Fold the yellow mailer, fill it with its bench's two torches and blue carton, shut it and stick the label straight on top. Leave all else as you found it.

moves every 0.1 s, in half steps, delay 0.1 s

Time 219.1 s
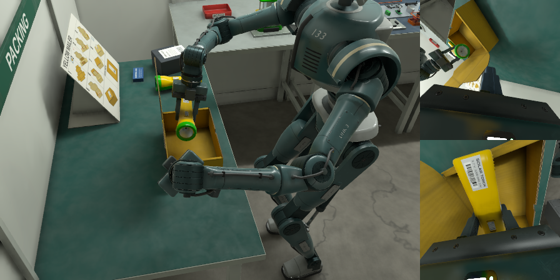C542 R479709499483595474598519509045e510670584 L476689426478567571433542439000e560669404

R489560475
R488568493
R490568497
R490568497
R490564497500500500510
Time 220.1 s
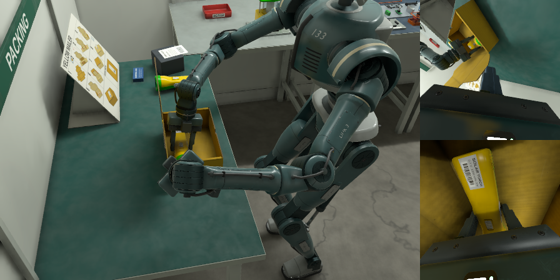C542 R475733490485595473596520517052e513678574 L476689426478567571433542439000e560669404

R508456514e489478523
R515414530
R513400549500508500500
R509416563499518497500
R501446577498528496500
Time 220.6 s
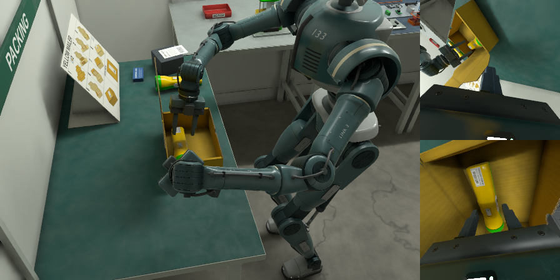C542 R477717497483595473597521513052e511673581 L477689426478567571433543439000e560670404

R495478585496534495504
R491496587497538494500
R489502586497540494500
R488504584499538495500
R488504584499538495506
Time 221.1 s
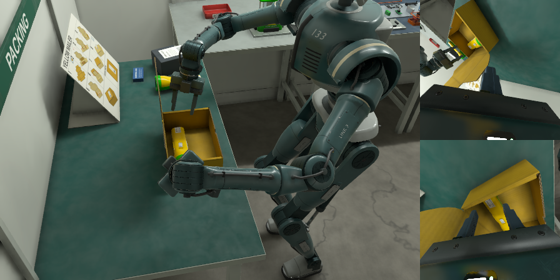C542 R476712517480595476597517483056e514672599 L476689426478567571433543439000e560670404

R487502585496538495500
R489504586496538495503
R490504585499538495500e528488556
R490504585499540495503
R488504584496540495500
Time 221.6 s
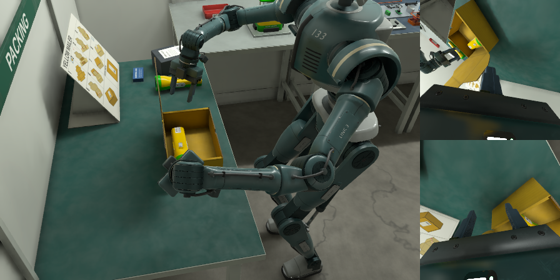C542 R473713540476595481586511450065e522671615 L476689426478567571433543439000e560670404

R490504585496538495504
R490504585497538494500
R490504585497538494500
R490504585499538495500
R489504586499538495503
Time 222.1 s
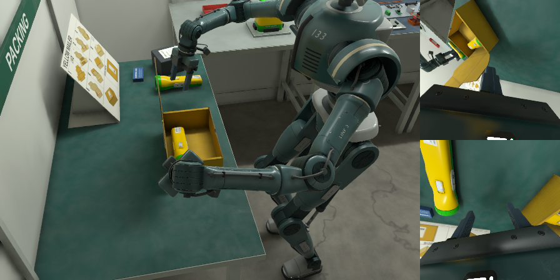C542 R470714564475596487561505421072e531668628 L476689426478567571433543439000e560670404

R490504585496538495500
R490504585496538495500
R490504585499540495500
R491504578499536495500
R494502550499522497500
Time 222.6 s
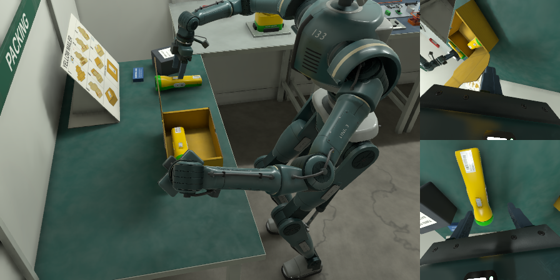C542 R467715585476597493532501405075e539664636 L476689426478567571433543439000e560670404

hold
R500500500500502500500
hold
hold
R499528502500498500500
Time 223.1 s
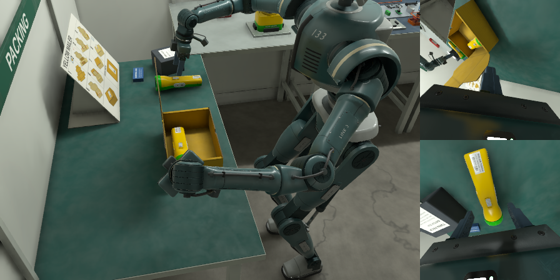C542 R467716591476597495522500402075e541663638 L476689426478567571433543439000e560670404

R500556504
R500566504e504512498
R499558502
R500554500
R500550500
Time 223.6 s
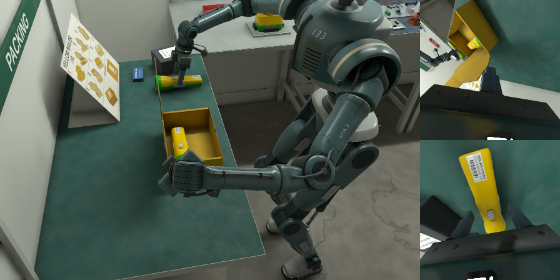C542 R466728592477597495523500403075e541666637 L476689426478567571433542439000e560669404

R500530500
R500510500
hold
R500500500500500500460
R500500500500500500460
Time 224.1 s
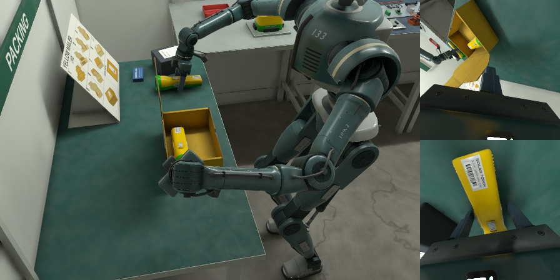C542 R467735592477597495523500403075e541669636 L476689426478567571433543439000e560669404

R500500500500500500460
R500500500500500500460
R500500500500500500460
R500500500500500500460
R500494500500500500490
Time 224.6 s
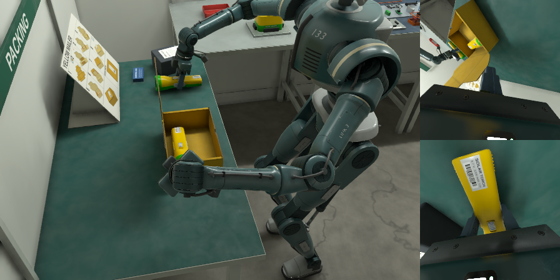C542 R467735592477597495523500403045e541669636 L476689426478567571433543439000e560669404

R500462500500500500490
R500428500500500500490
R500410500
R502416501
R500448500
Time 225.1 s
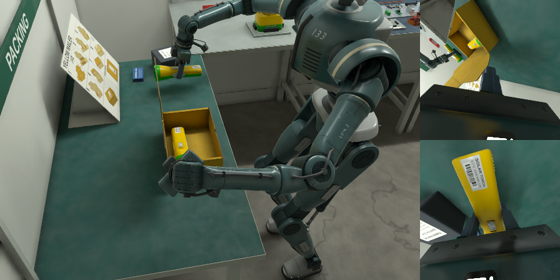C542 R467720592477597495523500403045e541665638 L476689426478567571433543439000e560669404

R500482500
hold
R500500500
R502498497500496500500
R509494473500484500500
R517490447499470502500
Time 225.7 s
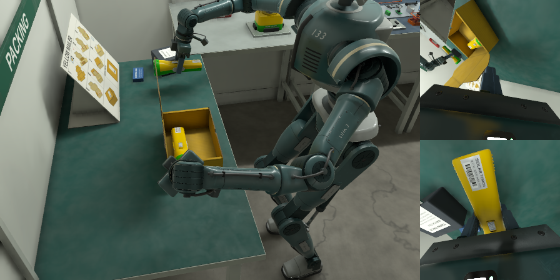C542 R467716592477597494524500403045e541663638 L476689426478567571433543439000e560669404

R522488434500464500500
R525488433500462500500
R526488432500462500500
R525488433500462500500
R523488432500462500500e476504481
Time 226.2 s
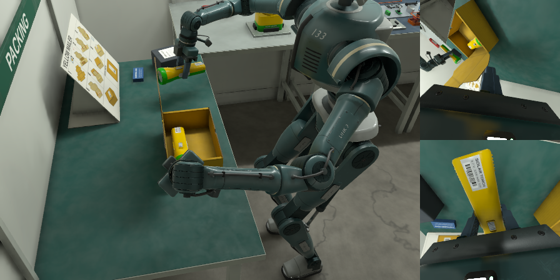C542 R472713578479597488550500413045e538665635 L476689426478567571433543439000e560669404

R524488431500462500500
R523490428500462500500
R524490424500462500500
R523490421500462500500
R525492417498462499500
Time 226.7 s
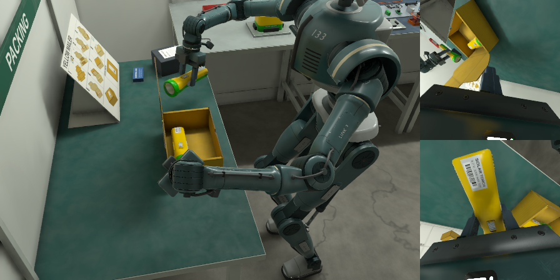C542 R479710557485597481579500438045e530667628 L476689426478567571433543439000e560670404

R523494414498462499500
R522494411499462502500
R521496404499462502500
R522498399500462500500
R522498395500462500500
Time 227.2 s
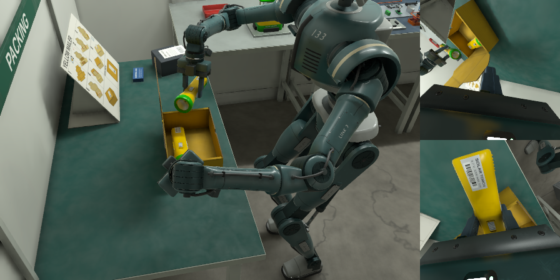C542 R485709533493597477595500470045e520671613 L476689426478567571433542439000e560670404

R521498392499462502500
R521498392499464502500e468496407
R522500395500464500500e474492406
R520512405498468499500e485500415
R516528421498474499500e495508430
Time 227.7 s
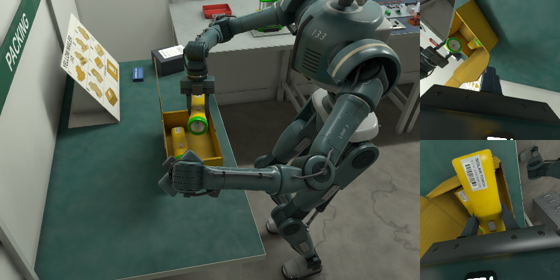C542 R490709505501597476600500504045e511671589 L476689426478567571433542439000e560670404

R508546454499484502500e503516460
R504560481499494502500
R500566496
R499568497
R499566497
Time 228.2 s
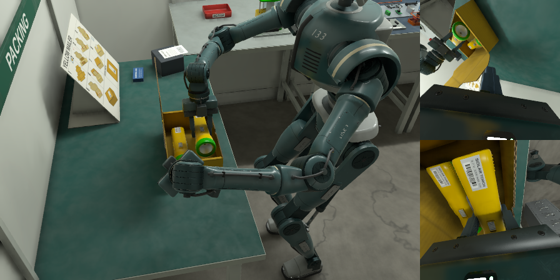C542 R493721494504597476599500517045e512676579 L476689426478567571433543439000e560670404

R501562498500500500510
R500540500500500500507
hold
hold
hold
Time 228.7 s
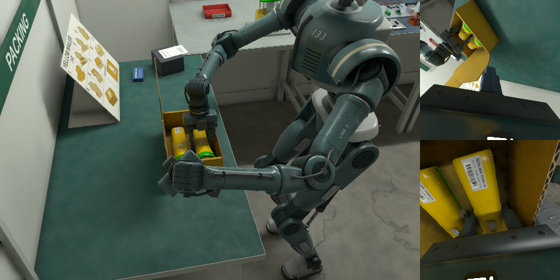C542 R493734493504597476599500517052e515681578 L476689426478567571433542439000e560670404

hold
R498456511
R496412523
R491396539500506500500
R492408553500512500500
R488436572497522501500e500472572
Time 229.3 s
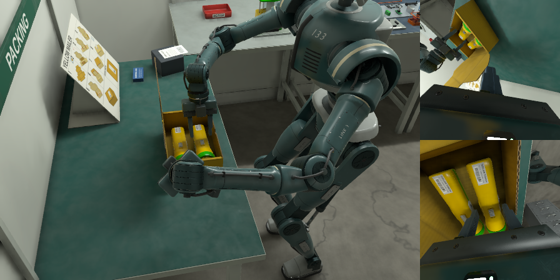C542 R492722497504597476599500516052e512676582 L476689426478567571433543439000e560670404

R484462588496532502503
R480480597496538502500
R480490597496538502509
R481492596496538502500
R481492596496536502507
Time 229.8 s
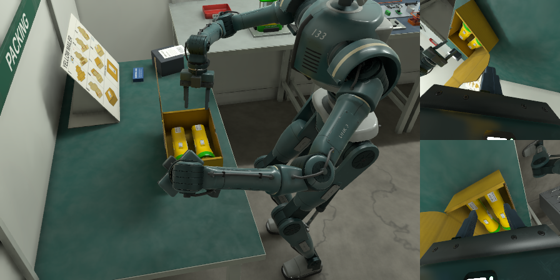C542 R488709520494596473599503487061e516672604 L476689426478567571433543440000e560669404

R479492596496536502500
R476492597497538501506
R470494596497538501500
R462498593496538502507
R453502593496538502500
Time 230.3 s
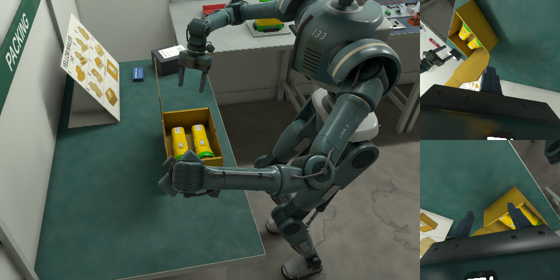C542 R481707546483595474589503454075e528668625 L476689426478567571433543439000e560669404

R446504593496536502506
R436506590498536503500
R429510586498536503507
R425512581495534504500
R421514579495534504506e497494501
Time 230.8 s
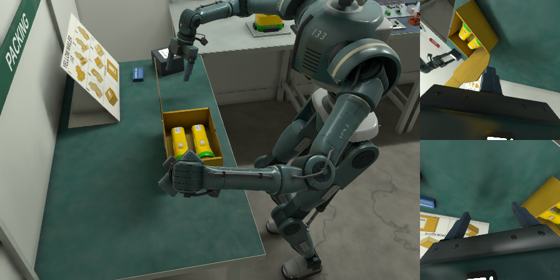C542 R468708568473594478570504429092e536665634 L477689426478567571433543439000e560669404

R418516577498532503500
R417516574498532503505
R417516574496532502500
R416516576496532502500
R416514576498532503500
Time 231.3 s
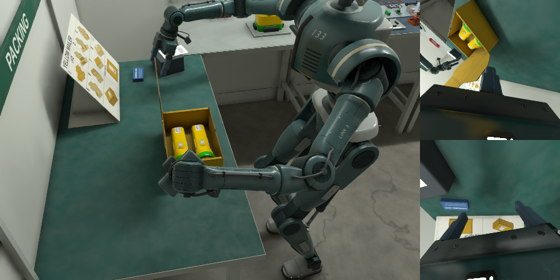C542 R445712591464592485543502410106e533665631 L476689426478567571433542439000e560670404

R417514574498532503500
R418514573497532505500
R424514567498528503500
R450510545499518502500
R479504516499508502500
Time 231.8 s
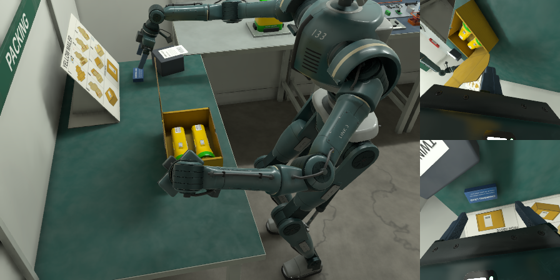C542 R424716611459591493516500401106e521665618 L476689426478567571433542439000e560670404

hold
hold
R499526502
R500554504502500501497
R501564503
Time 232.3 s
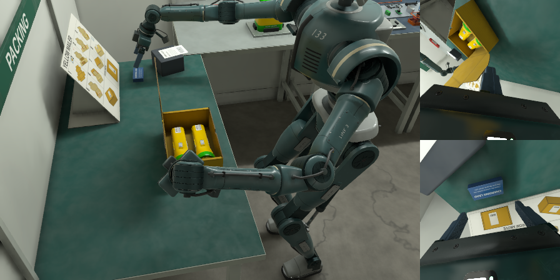C542 R421719614458591494512500401106e519665615 L477689426478567571433542439000e560670404

R500558500500500500500
R500554500
R500552500
R500532500
R500510500
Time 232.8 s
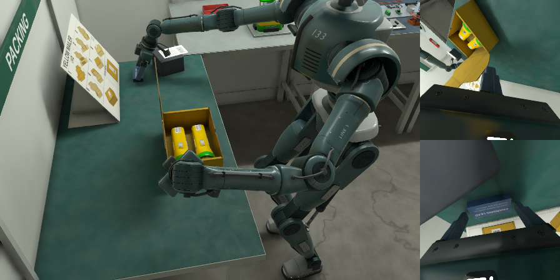C542 R421734614458591494513500401103e518670609 L476689426478567571433543439000e560670404

hold
R500500500500500500497
R500500500500500500496
R500500500500500500497
hold
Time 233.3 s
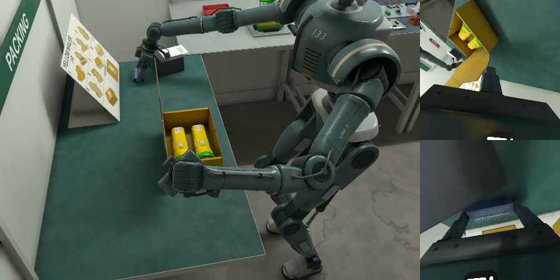C542 R421736614458591495513500401099e518671608 L476689426478567571433543439000e560670404

R500500500500500500497
hold
R500500500500500500497
R500500500
R500500500500500500497
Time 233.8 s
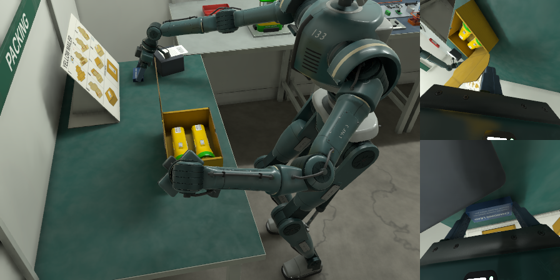C542 R421736614458591495513500401091e518671608 L476689426478567571433543439000e560670404

hold
hold
hold
R500494500
R500462500500500500497
R500430500500500500496
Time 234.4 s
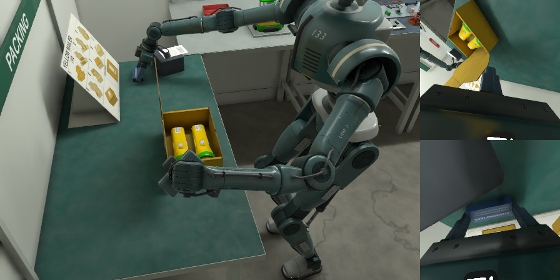C542 R421735614458591495513500401089e518671609 L476689426478567571433543439000e560670404

R500412500500500500508e508466537
R500416500
R500448500
R500482500
hold
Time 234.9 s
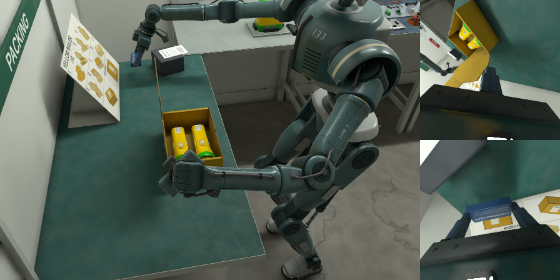C542 R421717614458591495513500401089e519664616 L477689426478567571433543439000e560670404

hold
hold
hold
R530496469500488500500
R561492436500474500500
R578490418500468500500
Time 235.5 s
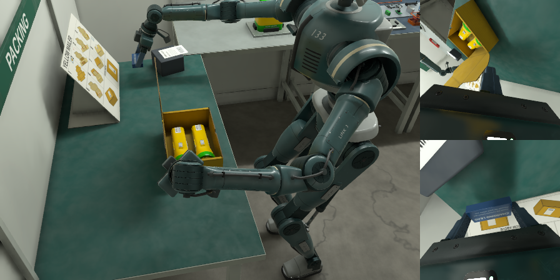C542 R425716610458591493518500402089e521665618 L476689426478567571433543439000e560670404

R579490416500466500500
R579492416500466500500
R580490415499466497500
R580490415499466497500
R579490416500466500500
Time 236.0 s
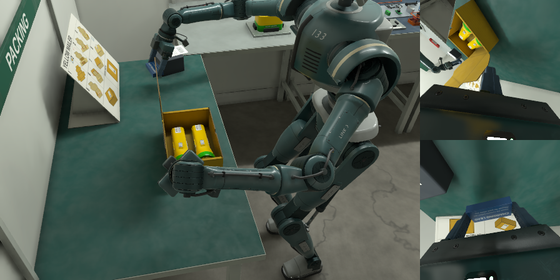C542 R446714588462591481546500411089e533667631 L477689426478567571433543439000e560670404

R581492417500466500500
R581492417498466499500e510494511
R579492416499464497500e504496505
R573490415500464500500e496502495
R566492411500462500500
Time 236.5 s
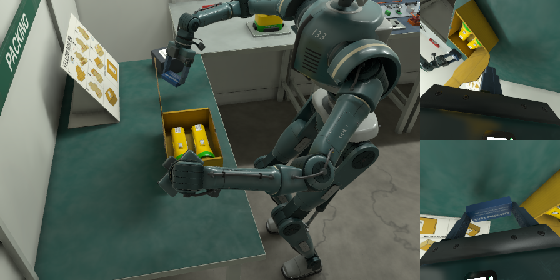C542 R464711568469591471569500428089e537666634 L476689426478567571433543439000e560670404

R559494411500462500500
R546494413500462500500
R538496415500462500500
R528496417498462499500
R518496418498462499500
